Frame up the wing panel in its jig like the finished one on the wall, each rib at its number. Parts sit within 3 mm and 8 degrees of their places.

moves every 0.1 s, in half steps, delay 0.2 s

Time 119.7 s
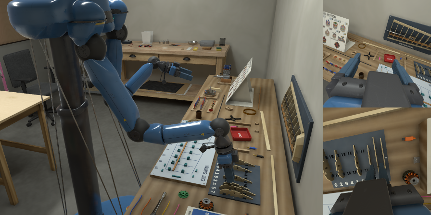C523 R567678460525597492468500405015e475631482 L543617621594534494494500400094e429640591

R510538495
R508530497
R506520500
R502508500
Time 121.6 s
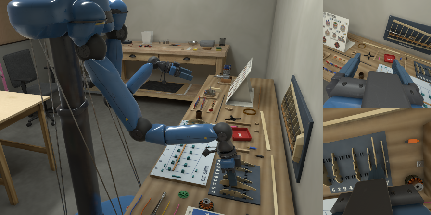C523 R569679460525597492468500405003e477630482 L543617621594534494494500400094e429640591

R464482597
R463490601
R463496603
R463498603
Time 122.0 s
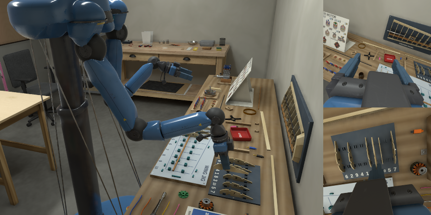C523 R563672478525596491468500405003e470634489 L543617621594534494494500400094e429640591

R465498603
R465498603
R463498603
R463498603
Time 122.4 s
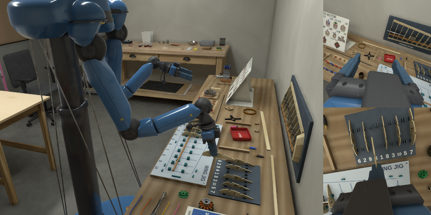C523 R555672501525596491468500405003e463636496 L543617621594534494494500400094e429640591

R463496603
R463496603
R465498603
R465500603
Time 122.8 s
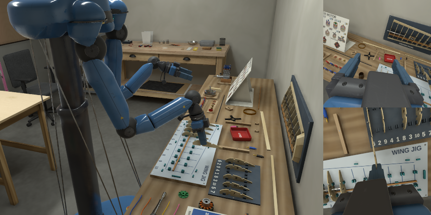C523 R547671521525597491468500405003e461637500 L543617621594534494494500400094e429640591

R465506601
R466514594
R475528572
R485542543
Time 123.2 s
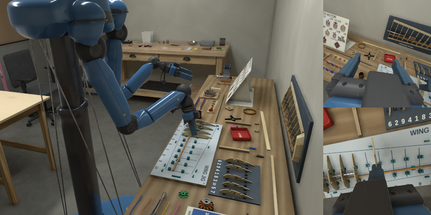C523 R539671544525597491468500405003e460636507 L543617621594534494494500400094e429640591

R493544518
R498536502
R500520498
R500506498
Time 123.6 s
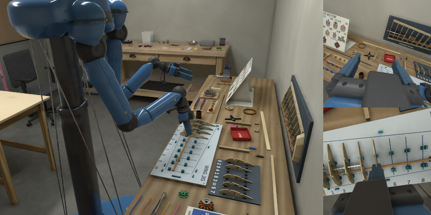C523 R535679555525597491468500405003e460635510 L543617621594534494494500400094e429640591

hold
hold
hold
hold
hold
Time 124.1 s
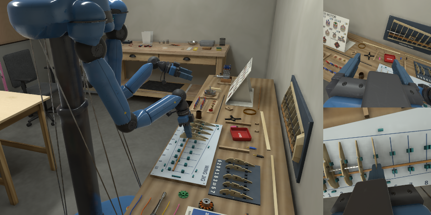C523 R535682555525597492468500405003e459636510 L543617621594534494494500400094e429640591

R500504500
R500510502
R500514500
R500516500
R500516500500502500500
R500512500
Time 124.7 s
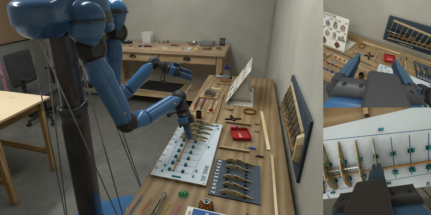C523 R535684555525597492468500405003e459636510 L543617621594534494494500400094e429640591

R500506500
hold
hold
R500500500500500500512
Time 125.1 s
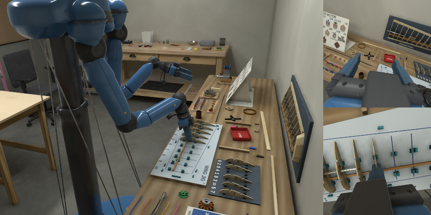C523 R535687555524597492468500405003e459636510 L543617621594534494494500400094e429640591

hold
hold
hold
hold
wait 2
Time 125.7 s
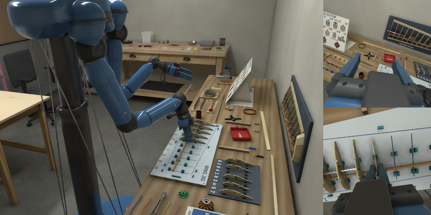C523 R535687555524597492468500405015e459636510 L543617621594534494494500400094e429640591

hold
R496476500
R494454500
R501448492
R514450477
R541462455
